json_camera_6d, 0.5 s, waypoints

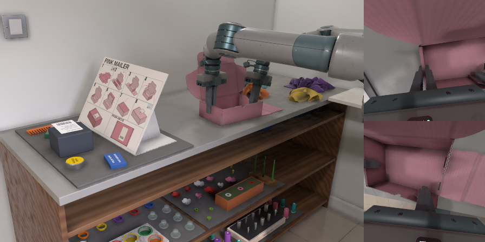R 319 -55 1592, -21 97 16, 80 7 60, 0. L 126 -48 1531, -1 94 35, 83 -18 52, 8. Base. Camera 1381, 2 -94 -35
{"right": {"position": [0.319, -0.055, 1.592], "rotation": [-0.566, -0.249, 0.786, 0.798, 0.074, 0.598], "gripper": 0.000}, "left": {"position": [0.126, -0.048, 1.531], "rotation": [-0.554, -0.294, 0.779, 0.833, -0.183, 0.522], "gripper": 0.008}, "base": [0.000, 0.000, 0.000]}

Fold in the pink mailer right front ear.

{"right": {"position": [0.341, -0.147, 1.617], "rotation": [-0.574, -0.316, 0.755, 0.738, 0.199, 0.645], "gripper": 0.000}, "left": {"position": [0.126, -0.048, 1.531], "rotation": [-0.558, -0.297, 0.775, 0.830, -0.183, 0.528], "gripper": 0.000}, "base": [0.000, 0.000, 0.000]}
